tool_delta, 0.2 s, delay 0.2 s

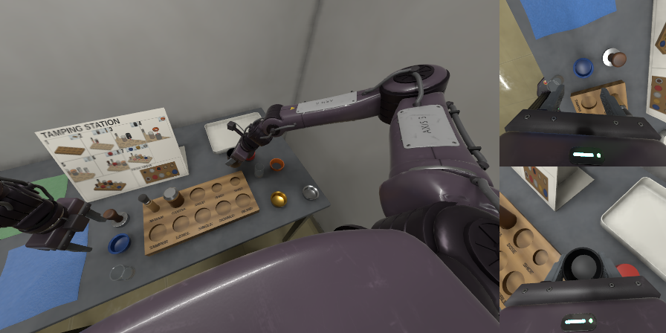R -76 552 444, -54 82 18, 33 0 95, 60. L -443 495 120, 0 100 0, -1 0 100, 70. Base. Camera 657, 0 81 58, 100 0 0

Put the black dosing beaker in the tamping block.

R520453517504500494496 L500499500500500500500
